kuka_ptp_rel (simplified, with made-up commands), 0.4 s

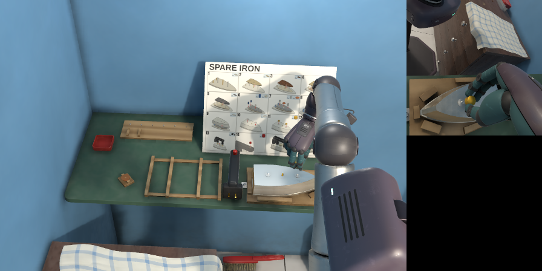R joints 40 34 -11 72 25 107 -149, 390 -278 954, 0 0 -100, -14 99 0, 9, tips 14 33 124, 24 57 125, 6 57 126, -10 43 56, -22 42 51. Torso joints 546. Base. Camera -202 623 2014, 56 -48 -67, -66 -75 0

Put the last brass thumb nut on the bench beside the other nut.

PTP_REL {A1 2.21, A2 -4.21, A3 -4.39, A4 8.53, A5 12.33, A6 -14.54, A7 20.26}
GRIP(0.0)
SET_thumb({thumb_x 1.4, thumb_y 0.9, thumb_z 0.0})
SET_index({index_x -0.6, index_y -1.3, index_z 0.0})
